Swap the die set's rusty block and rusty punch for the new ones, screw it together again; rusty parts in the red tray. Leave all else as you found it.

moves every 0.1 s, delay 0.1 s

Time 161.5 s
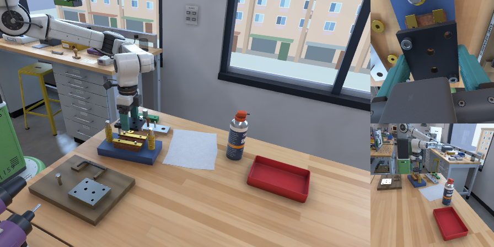C532 R453635463500600500477500403072e422581541

R530476467e523482464
R533501463e519494459
R533524464e514504457
R531536466e509511457
R530543468e506514455
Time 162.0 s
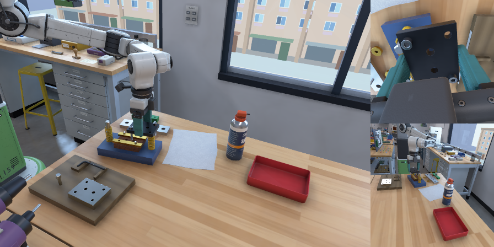C532 R469633446499600500477500403072e432575522

R529544469e504513453
R528543470e501512451
R526540471e499510449
R521532478e498507456
R515521485e497504467
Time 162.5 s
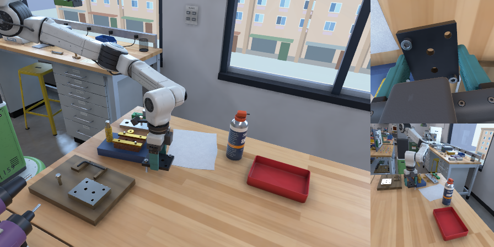C532 R483655429499600500477500403072e433582496

R508509494e498501484
Re500500495
R500499501
hold
hold
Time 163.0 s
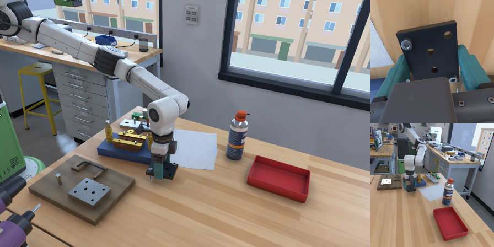C532 R486659427500600500477500403072e432583487

hold
R500505501
R500512501
R499516500
R500516500
R500515500
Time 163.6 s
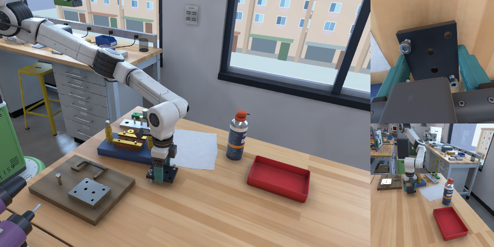C532 R486664427500600500477500403072e431585486

R500514500500501501516
R500507500
R500501500500500500500
hold
hold
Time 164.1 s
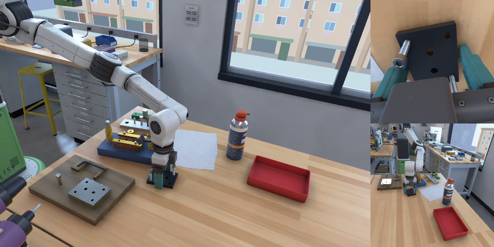C532 R486670426499600500476500403083e430587482

hold
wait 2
R499489501
R499477501500500500460
R497465502500500500460e508486520
R493460505500500500460e509484526
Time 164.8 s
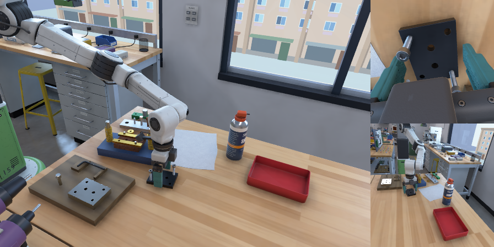C532 R486665427500600500476500403088e431586485

R483455515e507486543
R472453524e503489554
R466453531500500501460e499490557
R463456532500500501461e496489554
R460470535e491495552
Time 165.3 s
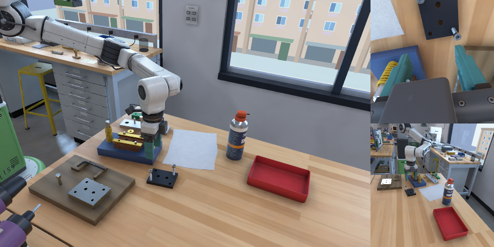C532 R476643436500600500476500403061e434579507

R456488538e485504551
R457512537e479516546
R461531533e476524539
R469534526e477523530
R476527520e481517522
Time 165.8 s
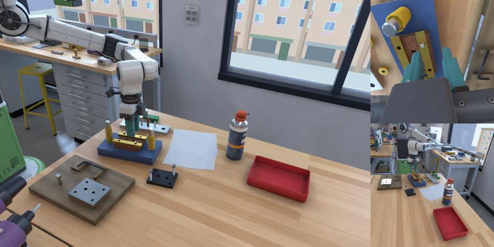C532 R455641455500600500476500403031e426583532

R487515511500500500500
hold
hold
hold
hold
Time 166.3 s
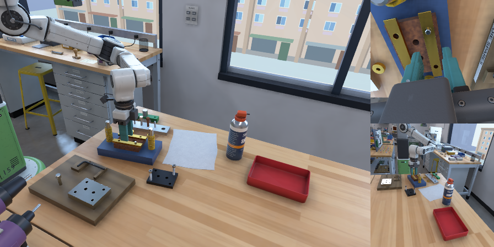C532 R449649460500600500476500403031e421588538

hold
R499508500
R499516500
R500518500
R500515500
R499509500
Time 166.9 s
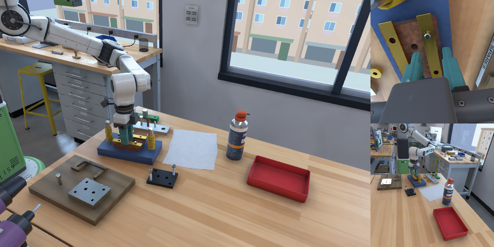C532 R449653460500600500476500403031e420590538

hold
hold
R500499500500499500478
hold
R500500500500500500500
hold
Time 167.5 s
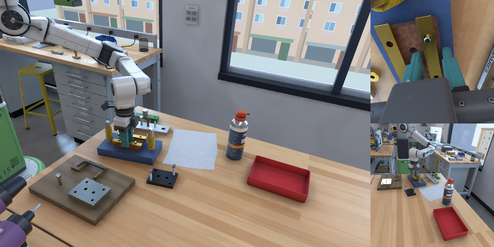C532 R449656460500600500477500403031e419591537

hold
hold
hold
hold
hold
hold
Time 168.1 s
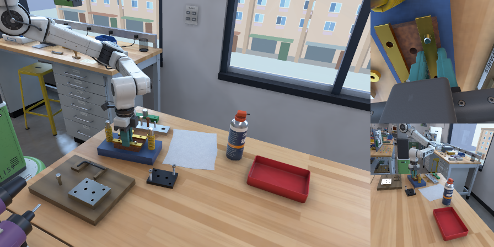C532 R449656460500600500477500403017e419592537

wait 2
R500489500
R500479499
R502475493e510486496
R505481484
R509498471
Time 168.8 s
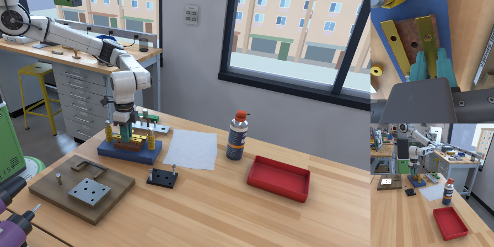C532 R449650459500600500477500403017e421588537

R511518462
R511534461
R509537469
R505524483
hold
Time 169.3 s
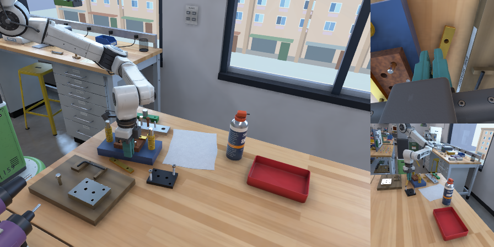C532 R454659443499600500477500403008e426592520

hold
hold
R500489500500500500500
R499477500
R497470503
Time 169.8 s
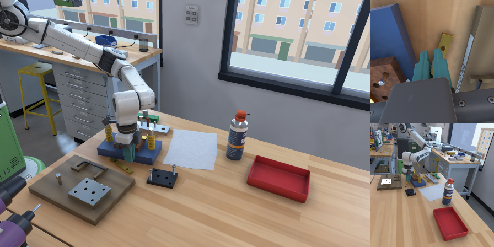C532 R454660441500600500477500403008e426593518

R492469506500500500540
R480467516500500500540e499488522
R468467526500500500540e493490533
R460468533500500500540e488492539
R458471534500500500540e485494538
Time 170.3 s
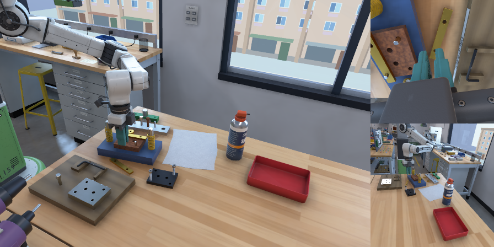C532 R449645446500600500477500403012e426587528

R463477530501500501540e486495532
R471484524501500501540e488497524
R483492513500500501540
R494497505500500501540
R499499500500500500533
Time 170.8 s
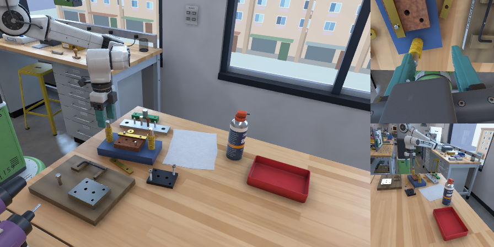C532 R431633461501600500477500403061e420585542

hold
R500500500
hold
hold
hold
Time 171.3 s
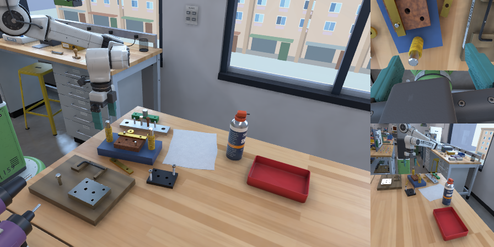C532 R431633461501600500477500403094e420585543

R506508492500505501460
R514517483500511501460
R521528474500518500460
R524535469500522500500
R525539468500522500460
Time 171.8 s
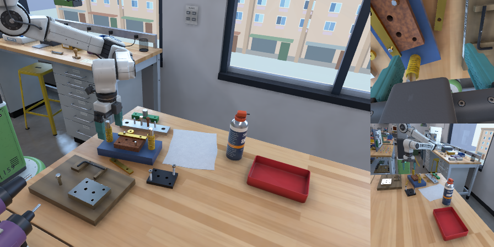C532 R436639455499600500463500407092e423586536

R524539471500520499460e511505468
R516535481500514499460
R509528490500507499466
R503516496
hold
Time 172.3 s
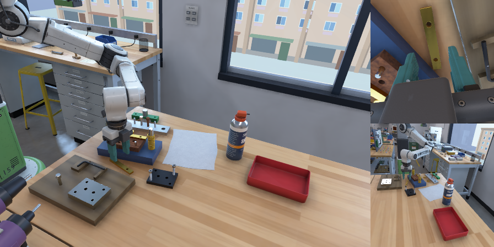C532 R445659443499600501437500422043e426590522

R500500500
hold
hold
R499511500
R499521500
R499525500
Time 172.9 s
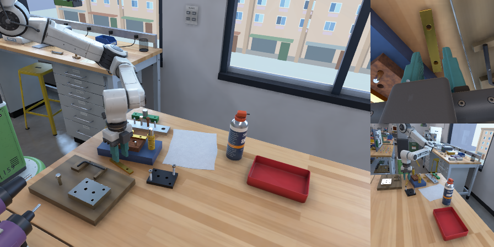C532 R445661443500600500437500422031e426592522

R499522500
R499514500
R500504500499500500500
hold
R500499500500500500478
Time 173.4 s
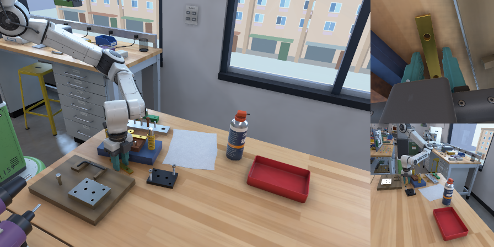C532 R445670443500600500437500422031e424596521

hold
hold
hold
hold
hold
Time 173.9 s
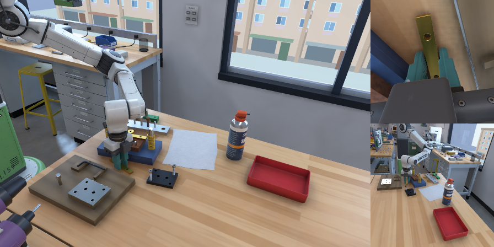C532 R445670443500600500437500422018e424596521

hold
hold
R500490500
R500479500e506488503
R501472500
R502474499500497500500
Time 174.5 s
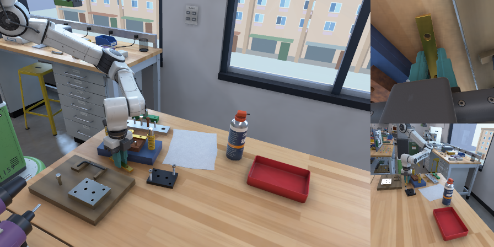C532 R445667443500600500437500422017e425594521

R510487495500486500500
R519502492500475500500
R522515491500471500500
R519519493500474500500e499509484
R512513496500484500500
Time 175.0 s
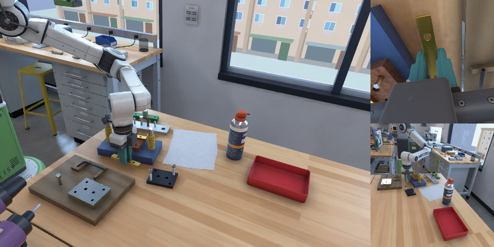C532 R452662440499600500463500407017e426594517

hold
R500500500
hold
hold
R500507500
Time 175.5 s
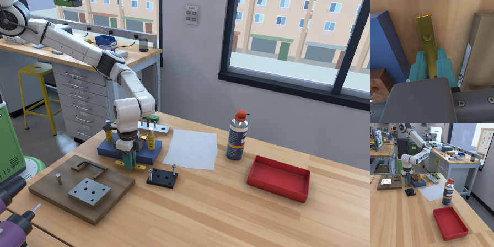C532 R455666439499600500476500403017e425595515

R500514500500500500514
R500511500
R500503500
hold
hold
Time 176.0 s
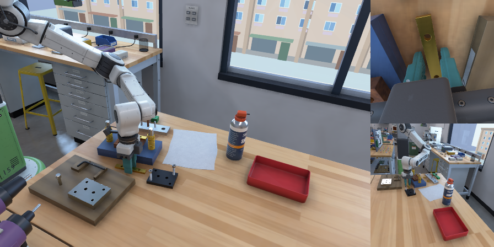C532 R455670439499600500476500403031e425597514

hold
R499488501
R499476503
R499466510
R499462519e503482523
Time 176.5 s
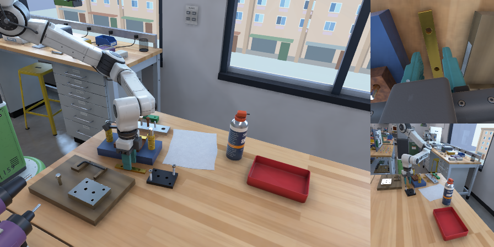C532 R455664439500600500476500403031e425596515

R497459532e500480534
R495461544e494482542
R494477554e483491550
R493494557500500500500e476497550
R494503548
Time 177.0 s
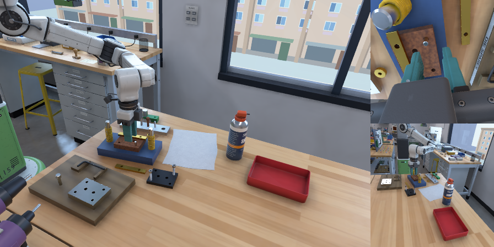C532 R453647460500600500476500403031e423588534

R496504534
R498503517
hold
hold
hold
hold
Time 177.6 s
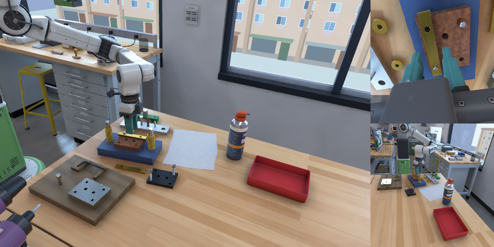C532 R452649472500600500476500403031e416588547

R500507500
R500515500
R500518500
R500515500
R500510500
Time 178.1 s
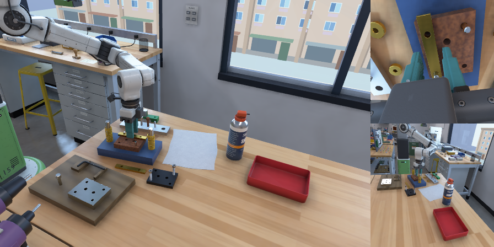C532 R452654473500600500476500403031e415591546

hold
hold
R499499500500500500478
hold
hold
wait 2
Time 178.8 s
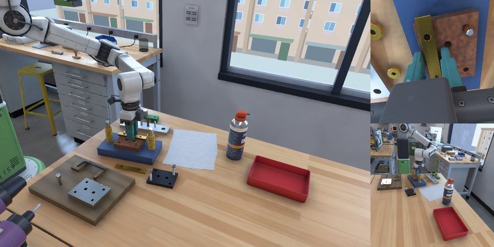C532 R452656473500600500476500403027e414592546

hold
hold
hold
R500487500
R502476502
R508474511e503483509
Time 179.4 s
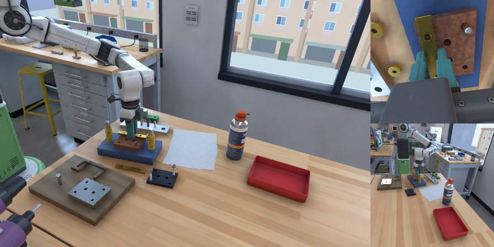C532 R452653473500600500476500403017e414591546

R517480523
R527490538
R535499550
R540503556e491491516
R540505556e495490512
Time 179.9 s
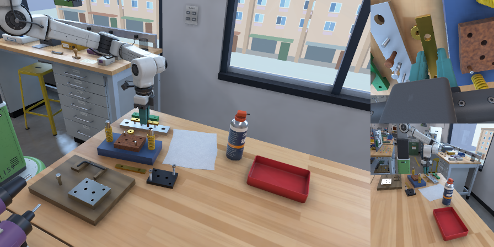C532 R465647490499600500476500403017e413585553

R539508555e498494506
R539513554e500497501
R535526548e503503494
R529537541e505510488
R521537529e505513486
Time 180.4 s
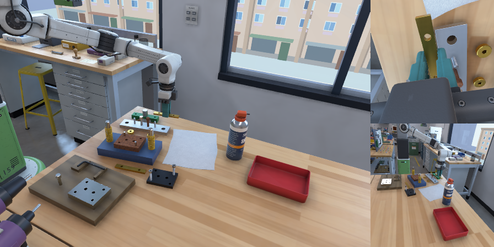C532 R485656517499600500476499403017e413583555

R513528518e505510488
R506516508e503505493
hold
hold
hold
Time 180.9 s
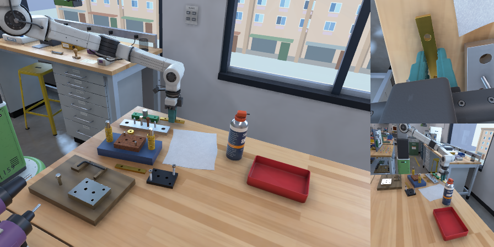C532 R490666524500600500476500403017e414587550

hold
R500507499
R500514499500500500514
R500512499
hold
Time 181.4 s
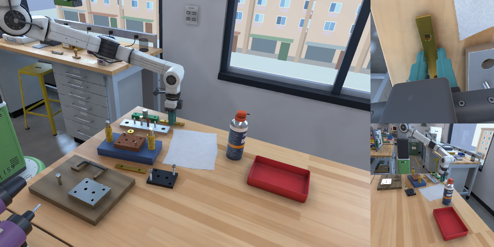C532 R490670524499600500476500403017e415588548

hold
hold
hold
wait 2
R499488499
R497477495500500499540
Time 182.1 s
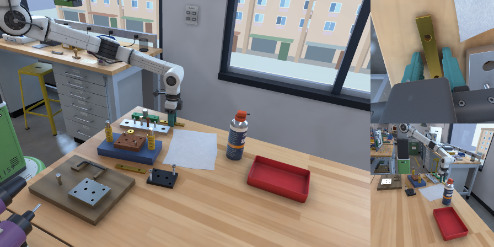C532 R490670523500600500476500403031e415589548

R490471484499500497540
R481472471498500495540e485494521
R473473459498500492540e483496521
R468475452498500491540e484499517
R466480447498500491540
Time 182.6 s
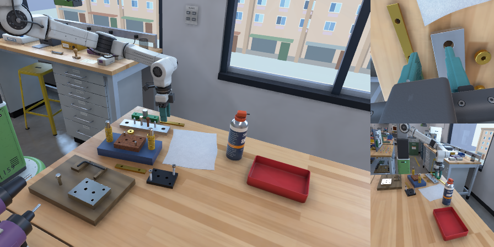C532 R481655510509600498476500403043e409585557

R465486445498500491540
R464490444497500490538
R463492444497500490500e500510494
R464497445498500490500
R466502447498500491500
